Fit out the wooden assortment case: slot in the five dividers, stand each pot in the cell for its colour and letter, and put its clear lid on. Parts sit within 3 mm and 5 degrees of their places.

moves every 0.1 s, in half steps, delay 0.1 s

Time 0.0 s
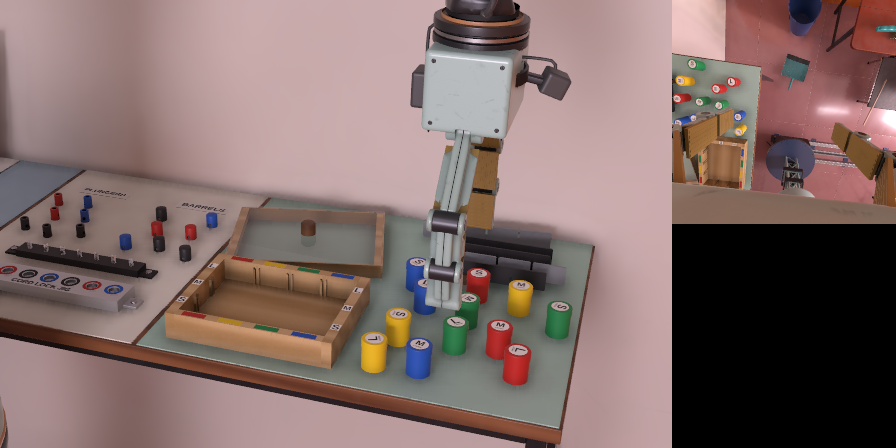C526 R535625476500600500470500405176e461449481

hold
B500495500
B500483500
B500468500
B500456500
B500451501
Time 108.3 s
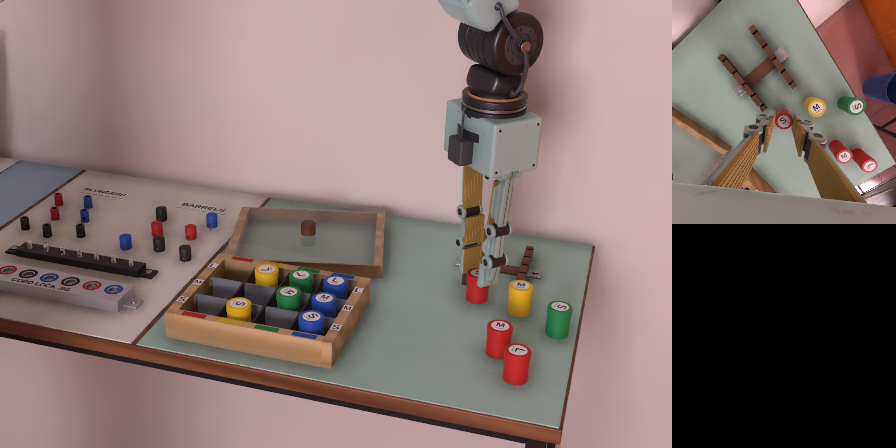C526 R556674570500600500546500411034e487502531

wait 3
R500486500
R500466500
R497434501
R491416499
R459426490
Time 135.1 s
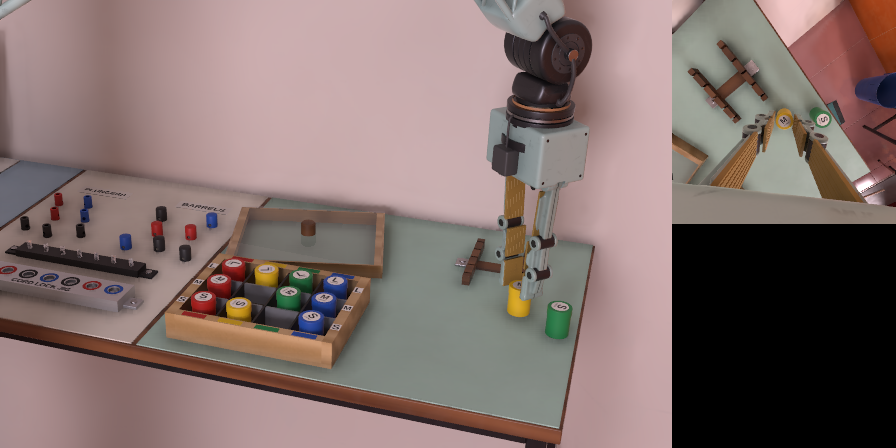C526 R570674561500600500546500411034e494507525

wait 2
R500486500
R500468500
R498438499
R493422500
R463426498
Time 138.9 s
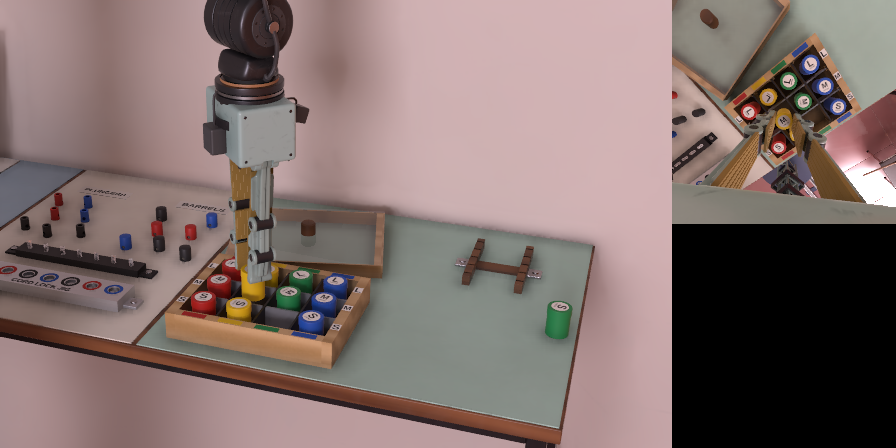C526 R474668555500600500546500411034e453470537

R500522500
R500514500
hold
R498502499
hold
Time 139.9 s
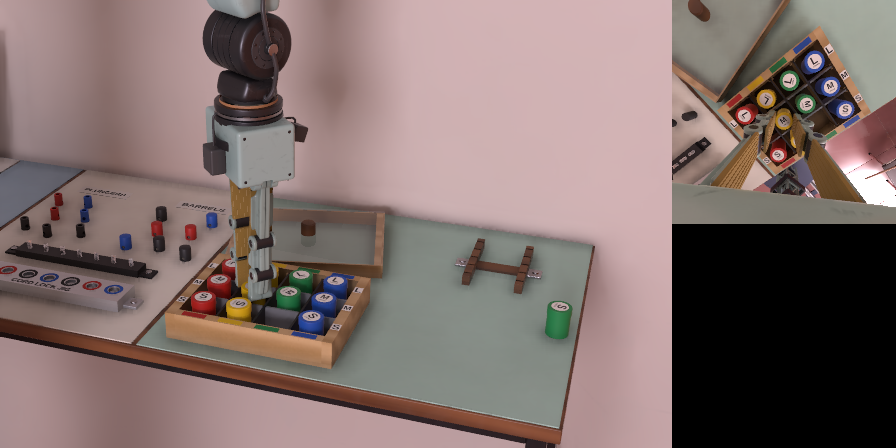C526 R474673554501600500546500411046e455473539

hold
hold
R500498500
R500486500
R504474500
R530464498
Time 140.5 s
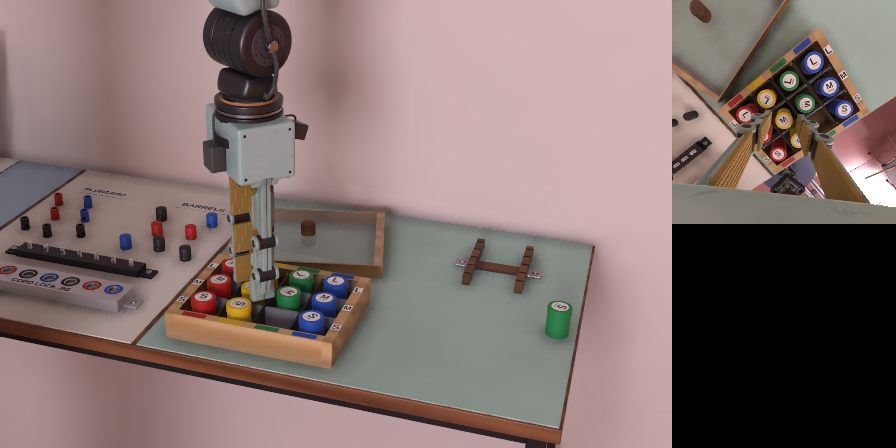C526 R474670555501600500546500411050e453471537

R560464496
R588476493
R603492492
R611502491
R612502492
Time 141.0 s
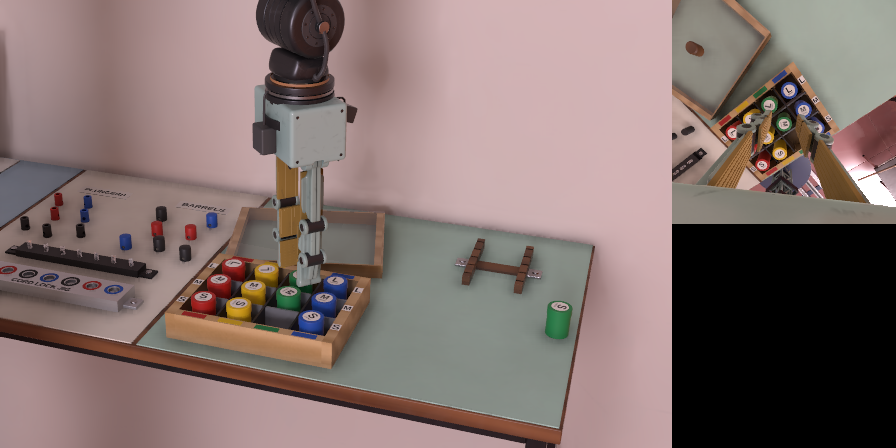C526 R496665553499600500546501411050e460471528

R611500491
R612500492499500497500
R611502491
R612502492
R611502491
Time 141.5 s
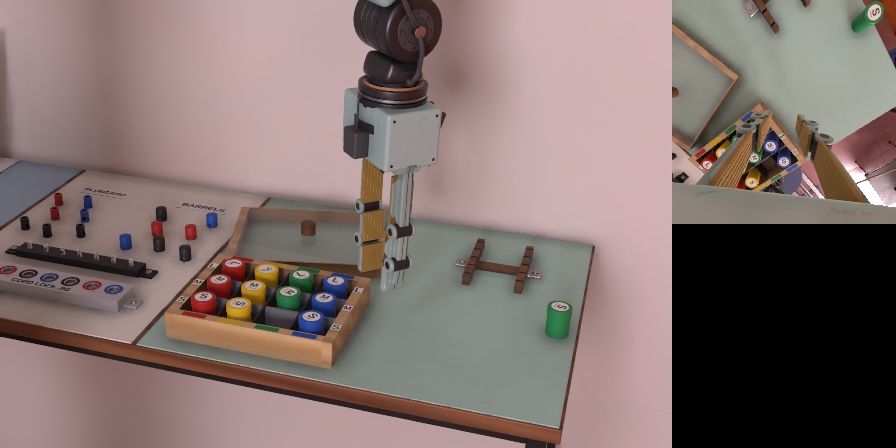C526 R524665551498600500546501411050e473479522

R611500493
R611500493
R612502492
R611502491
R611502491
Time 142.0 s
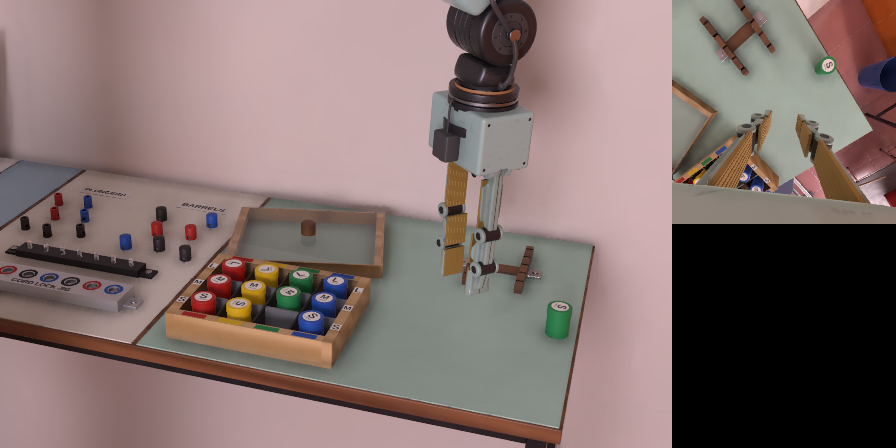C526 R553665548498600500546501411050e485490517

R607502493
R607502493
R594504494
R577506495
R550514496
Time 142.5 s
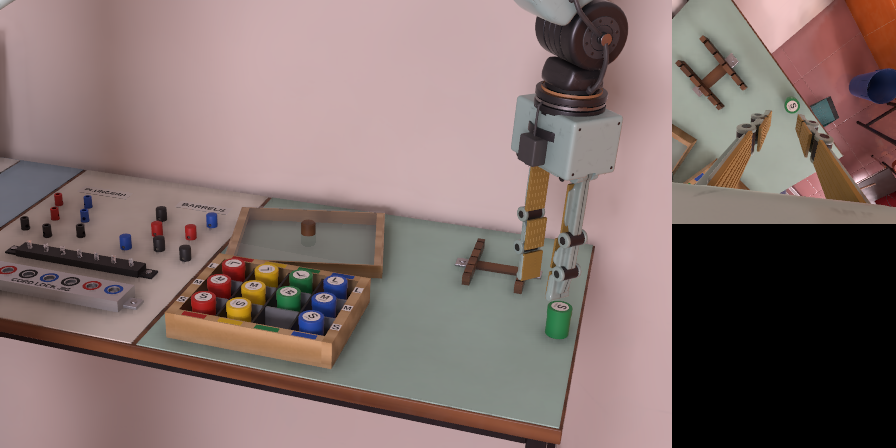C526 R578665547498600500546501411050e496504514

R527522498
R509520501
R503512502
hold
hold
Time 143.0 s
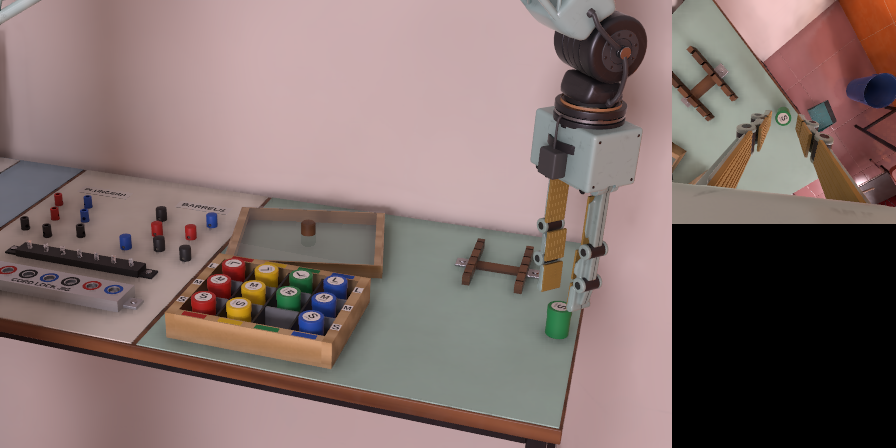C526 R582669546500600500546500411050e499508514

hold
R499512502
R498524503
R499530502
R499522502
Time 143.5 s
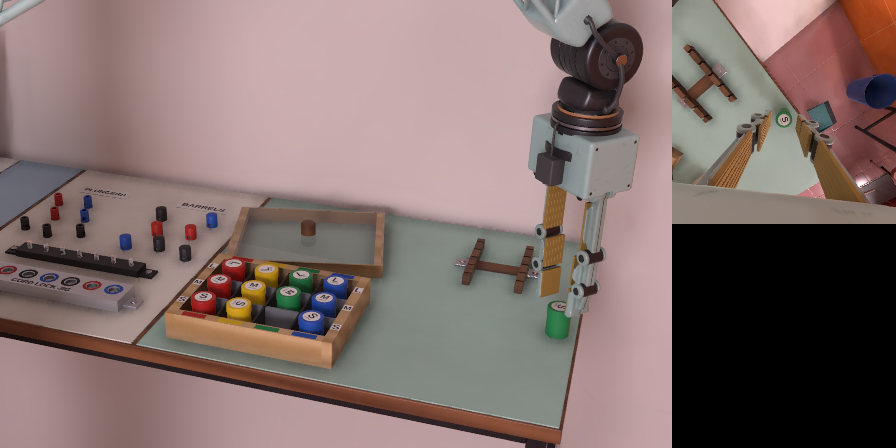C526 R582673547500600500546500411050e500510515

R498512499
hold
hold
R500500500500500500481
hold
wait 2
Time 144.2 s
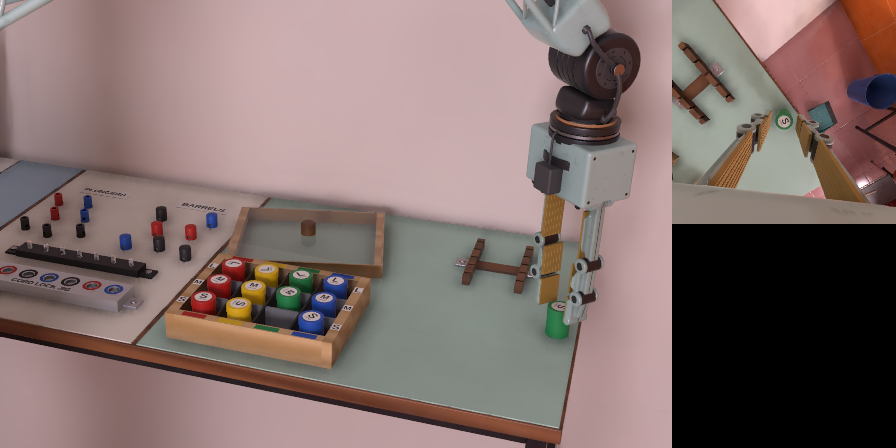C526 R581674547500600500546500411050e500510515

hold
hold
hold
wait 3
R500486500
R500466500
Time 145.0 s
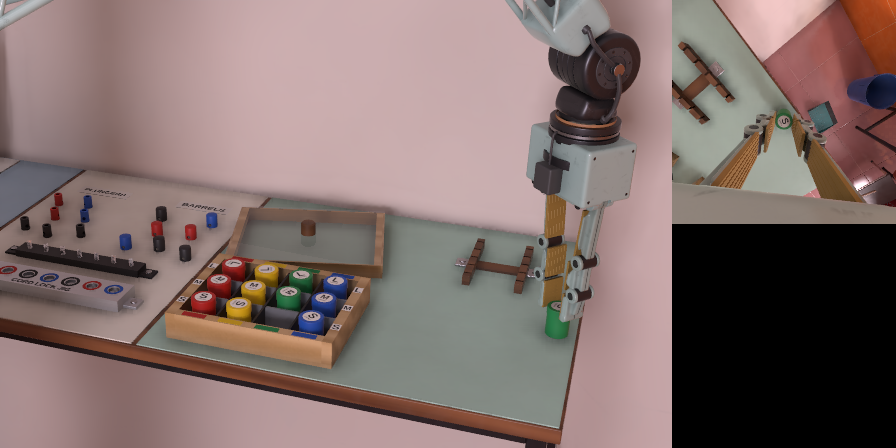C526 R581674547500600500546500411034e500510515

R500436500
R491418499
R459426497500500500500
R423450493
R400480493
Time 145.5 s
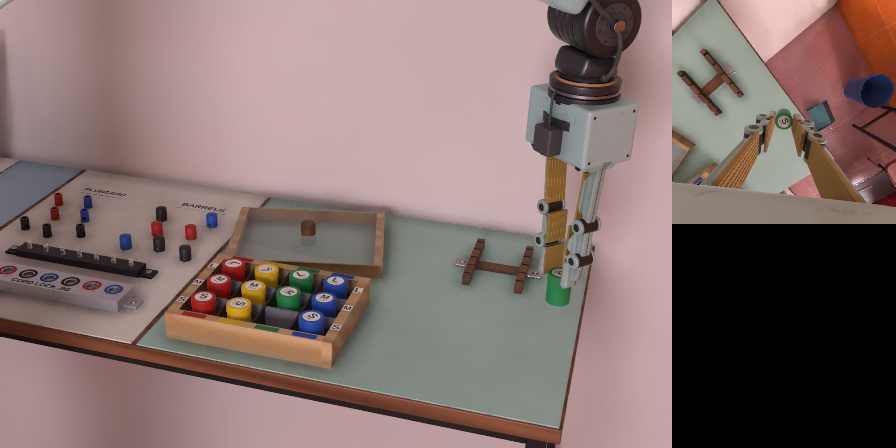C526 R576658546501600500546500411034e491495513

R392494490
R389500491
R388500489
R388500489
R389500491
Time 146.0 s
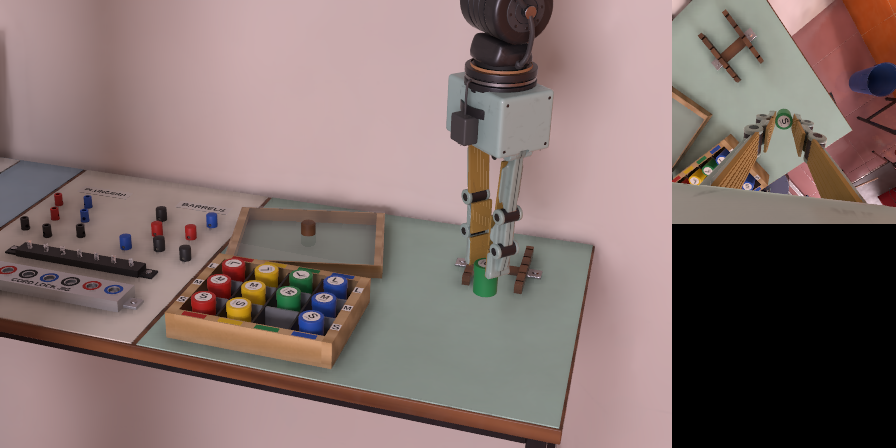C526 R548657544502600501546499411034e477479513

R391500489
R389502491
R389502491
R389500491
R389500491
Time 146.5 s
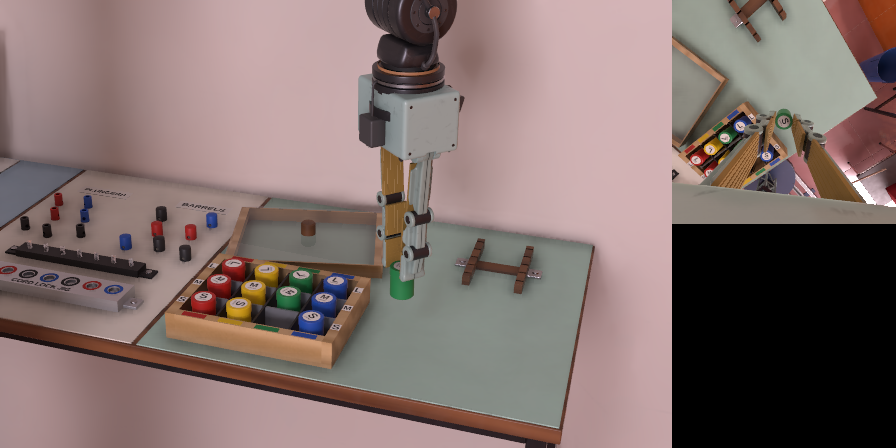C526 R520657541502600500546499411034e465468515

R391500489
R391502489
R394500491
R407502493
R423504493
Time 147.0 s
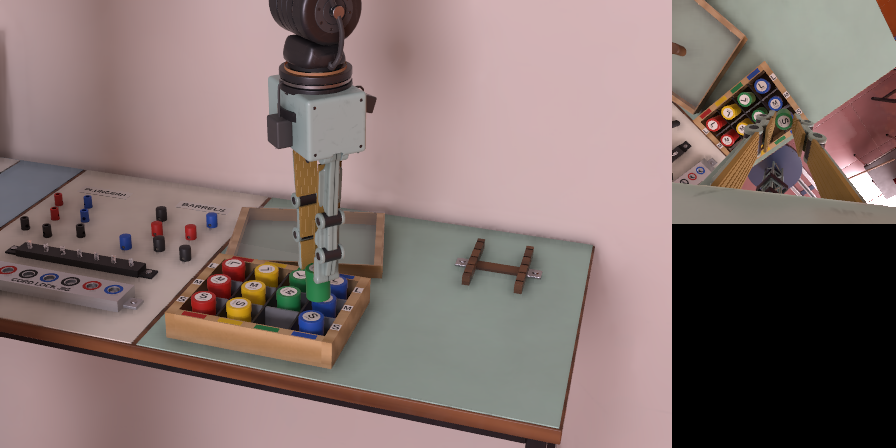C526 R492657539502600500546499411034e454461518

R451514495
R473520497
R493520500
R497510501
hold
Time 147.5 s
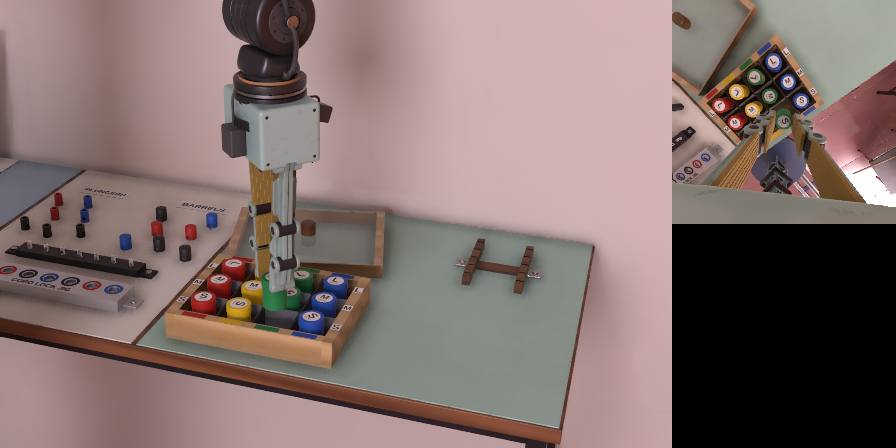C526 R482660538501600500546500411034e454462520

hold
hold
R503512499
R503524499
R503538499
